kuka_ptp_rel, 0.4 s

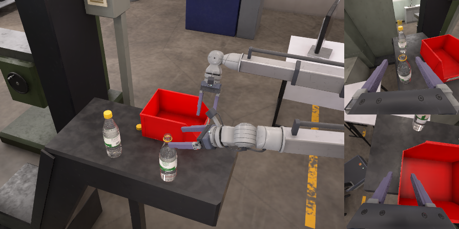R joints 46 151 183 28 -91 87, 642 -617 118, 32 34 -88, 73 -68 1, 52. L joints -32 178 217 36 -32 138, 856 -426 229, 56 -72 -42, -80 -60 -2, 80. Torso joints 959. Camera 1179 262 936, -31 -72 -63, -92 40 0

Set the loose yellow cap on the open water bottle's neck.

R: PTP_REL {A1 0.18, A2 2.1, A3 2.1, A4 0.05, A5 -0.48, A6 0.22}
L: PTP_REL {A1 -0.19, A2 1.3, A3 1.2, A4 0.29, A5 0.27, A6 0.25}
